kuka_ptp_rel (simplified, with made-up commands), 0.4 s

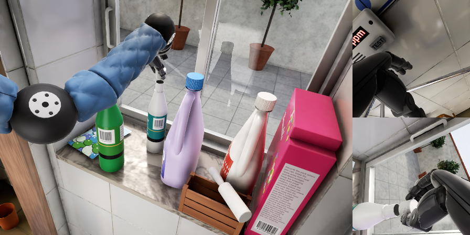R joints 43 53 -16 73 79 -64 -65, 601 -495 327, 43 -17 -89, 62 77 15, 26, tips 17 24 124, 25 66 125, 6 67 125, -14 43 56. L joints 84 53 -56 117 67 -99 55, 478 250 477, 0 0 -100, -100 0 0, 96, tips 17 13 122, 29 -106 123, 6 -107 125, -18 -107 121. Torso joints 605. Camera -23 -793 630, 78 28 -56, 40 -91 11

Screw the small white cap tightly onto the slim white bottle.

R: PTP_REL {A1 -2.78, A2 0.11, A3 0.68, A4 0.84, A5 0.37, A6 1.70, A7 -0.54}
R: GRIP(11.6)
